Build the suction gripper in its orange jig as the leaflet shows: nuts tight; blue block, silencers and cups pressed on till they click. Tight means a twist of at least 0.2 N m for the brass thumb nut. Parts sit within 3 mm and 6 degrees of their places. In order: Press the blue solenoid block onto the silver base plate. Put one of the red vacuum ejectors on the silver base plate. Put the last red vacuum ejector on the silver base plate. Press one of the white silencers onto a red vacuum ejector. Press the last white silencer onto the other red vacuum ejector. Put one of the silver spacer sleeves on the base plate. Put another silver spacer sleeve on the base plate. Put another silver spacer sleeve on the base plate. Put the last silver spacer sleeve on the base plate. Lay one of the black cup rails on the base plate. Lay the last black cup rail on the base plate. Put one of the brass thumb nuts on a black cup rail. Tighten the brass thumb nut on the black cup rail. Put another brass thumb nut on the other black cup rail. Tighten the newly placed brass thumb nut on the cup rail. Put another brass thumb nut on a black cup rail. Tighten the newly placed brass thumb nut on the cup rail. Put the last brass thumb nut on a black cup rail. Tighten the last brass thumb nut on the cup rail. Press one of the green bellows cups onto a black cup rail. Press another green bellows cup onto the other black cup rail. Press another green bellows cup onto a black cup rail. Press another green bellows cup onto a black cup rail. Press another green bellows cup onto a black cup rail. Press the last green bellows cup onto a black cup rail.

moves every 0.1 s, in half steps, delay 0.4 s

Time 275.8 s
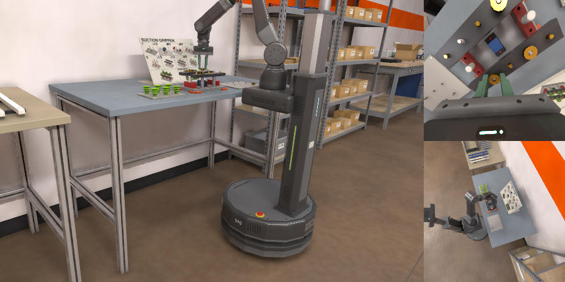C519 R489551707500600500400500494025e542423676

R502500501500620500500
R502500501500620500500
R502500501500592500500
R502500501500544500500
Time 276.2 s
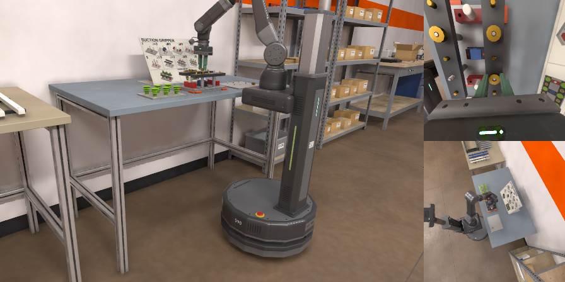C519 R489551707500600500433500574025e542423676

hold
hold
R502500501500500500510
R502500501500500500508
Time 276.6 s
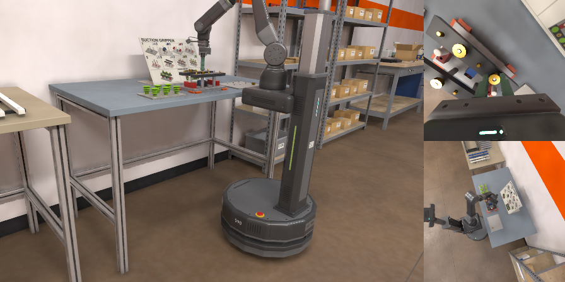C519 R489551707500600500501500600025e542423676

hold
hold
R503498499500492500500
R503498499500450500500
R503498499500406500500
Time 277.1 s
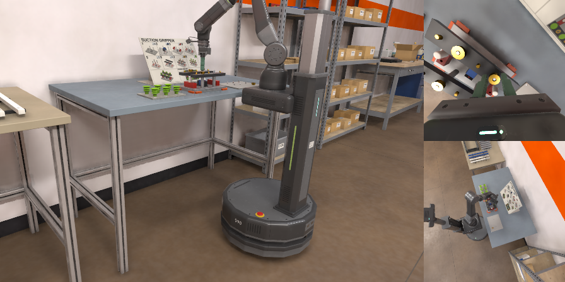C519 R489551707500600500503500600035e542423676

R503498499500386500500
R503498499499382502500
R500500500499380502500
R502500501500380500500
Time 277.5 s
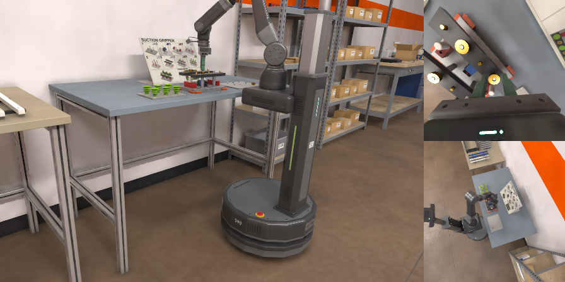C519 R489551707500600500477500597033e542423676

R502500501500382500500
R503498499500382500500
R503498499500382500500
R503498499500380500500
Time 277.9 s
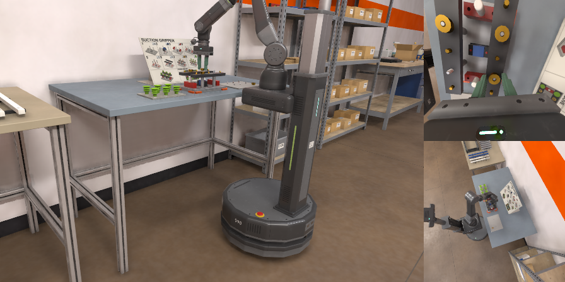C519 R489551707500600500410500544033e542422676

R502500501500380500500
R500500500500382500500
R500498500500382500500
R503498499500380500500
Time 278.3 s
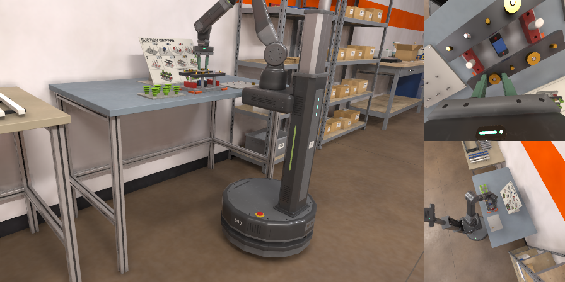C519 R489551707500600500410500457033e542422676

R503498499500380500500
R503500499500382500500
R502500501500382500500
R502500501500382500500
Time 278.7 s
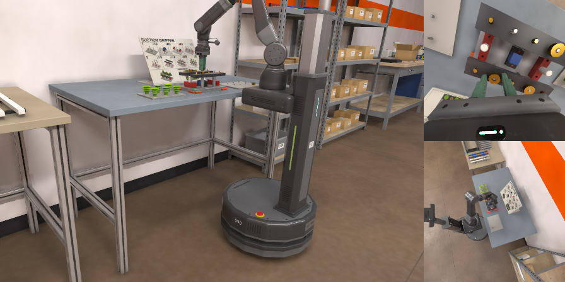C519 R489551707500600500477500403033e542423676

R502498501499382502500
R503498499499380502500
R503498499502380501500
R501498498502382501500
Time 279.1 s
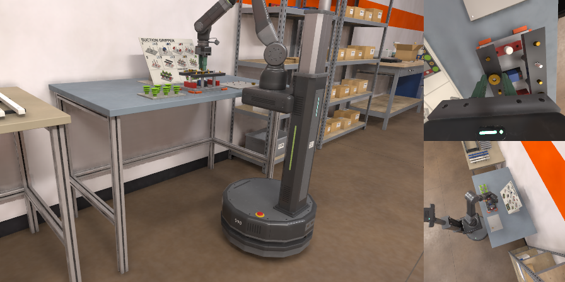C519 R489551707501600500562500421033e542423676

R500500500500382500500
R502500501500380500500
R502498501500380500500
R503498499500390500500
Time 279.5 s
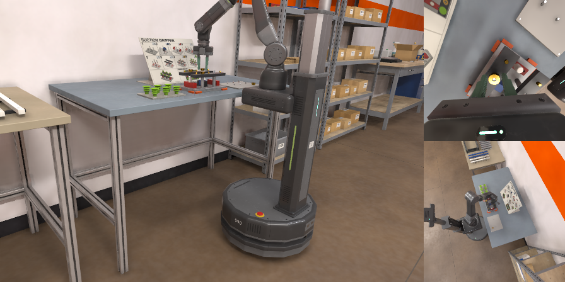C519 R489551707500600500600500499033e542422676

R503500499500432500500
R503500499500476500500
hold
hold
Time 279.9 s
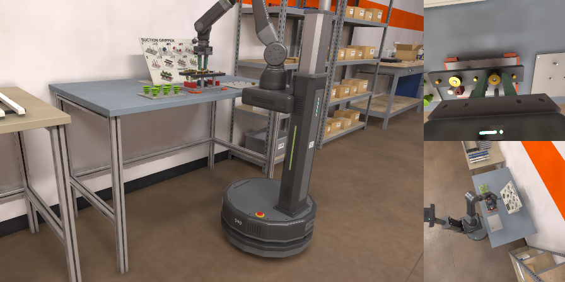C519 R489551707500600500564500577033e542423676

R502498501500500500467
hold
hold
hold
R503500499499508502500
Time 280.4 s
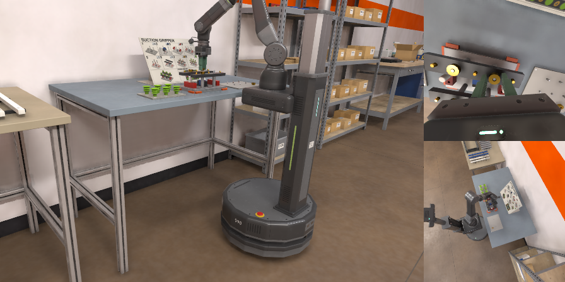C519 R489551707500600500547500588033e542423676

R503500499499550502500
R502500501500594500500
R502500501500614500500
R502500501500618500500
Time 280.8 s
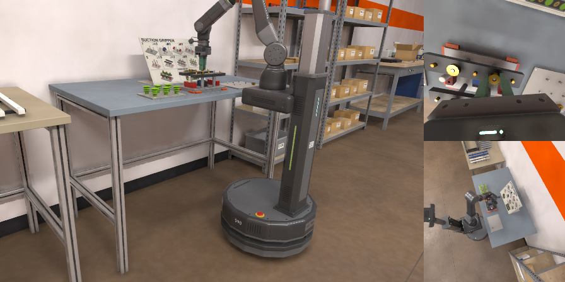C519 R489551707500600500547500588024e542423676

R502500501500620500500
R502500501500620500500
R502500501500620500500
R502500501500618500500
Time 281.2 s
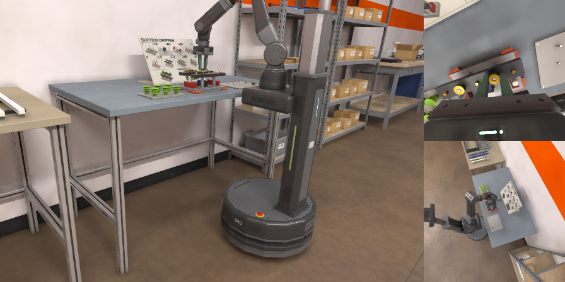C519 R489551707500600500593500538023e542422676

R502500501500618500500
R502500501500620500500
R502500501500620500500
R502500501500618500500
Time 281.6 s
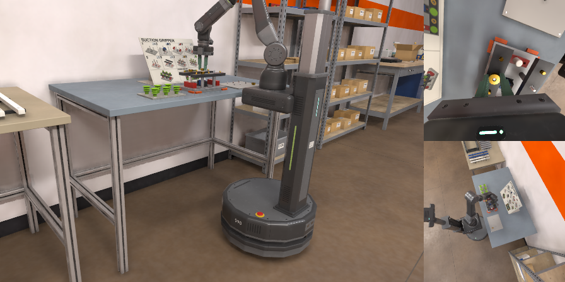C519 R489551707500600500587500451023e542422676

R502500501500618500500
R502500501500620500500
R502500501500620500500
R502500501500618500500
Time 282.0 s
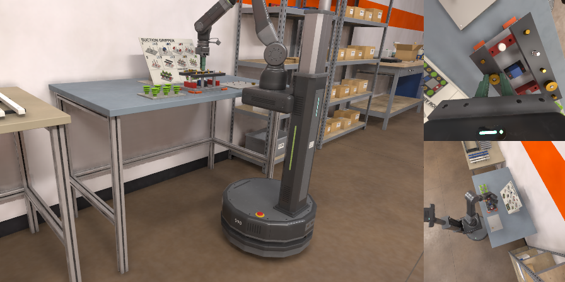C519 R489551707500600500516500401023e542423676

R502500501500618500500
R502500501500620500500
R502500501500620500500
R502500501500618500500
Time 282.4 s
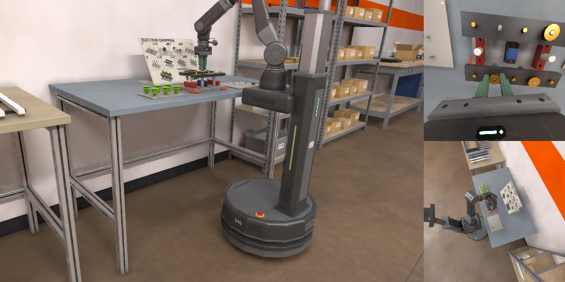C519 R489551707500600500433500426023e542423676

R502500501500618500500
R502500501500620500500
R502500501500620500500
R502500501500618500500
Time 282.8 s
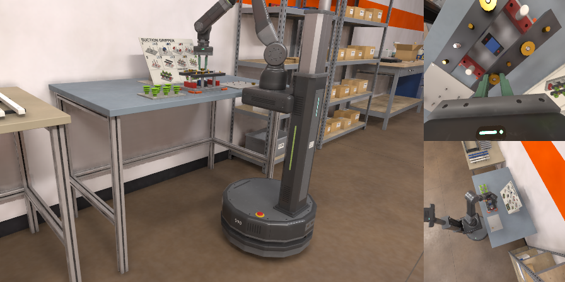C519 R489551707500600500400500506023e542423676

R502500501500618500500
R502500501500612500500
R502500501500570500500
R502500501500524500500
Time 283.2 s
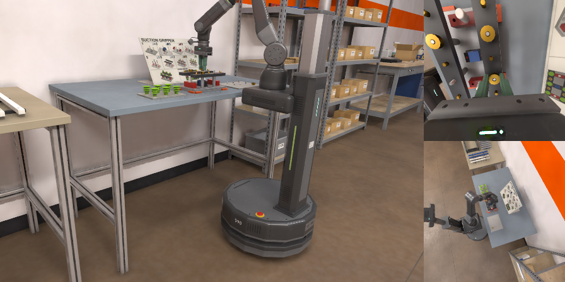C519 R489551707500600500442500582023e542423676

hold
hold
R502500501500500500510
hold
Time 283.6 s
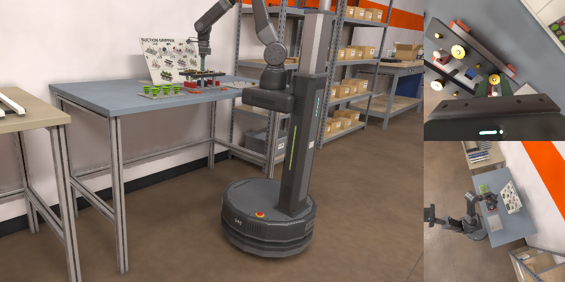C519 R489551707500600500502500600023e542423676

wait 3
R503498499
R503498499502474501500
R503498499502426501500
R501498498500392500500
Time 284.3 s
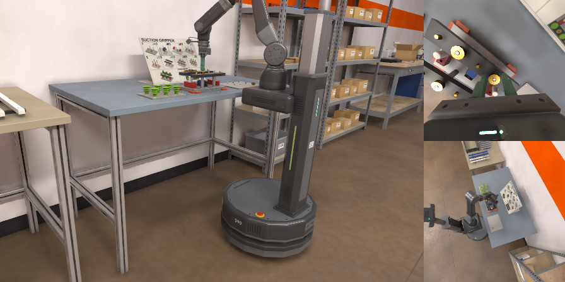C519 R489551707500600499503501600033e542423676

R500498500500382500500
R502500501500382500500
R503500499500382500500
R503500499500382500500
